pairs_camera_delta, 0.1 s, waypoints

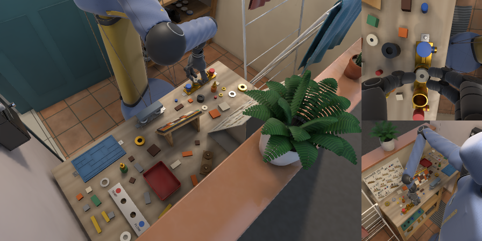R 89 -230 1294, 2 58 82, -67 -60 44, 22, tips 0 -24 158, 15 22 160, -15 21 160. Base. Camera 1009, 1 -55 -84

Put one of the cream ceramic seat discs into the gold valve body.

position x=+2 y=+0 z=-13 rotation rx=+0.1 ry=+0.0 rz=+0.2 grip=+8 thumb thumb_x=+0 thumb_y=-5 thumb_z=+0 index index_x=+0 index_y=+5 index_z=+0 middle middle_x=+0 middle_y=+5 middle_z=+0 | base forward=+0 left=+0 turn_left=+0.0
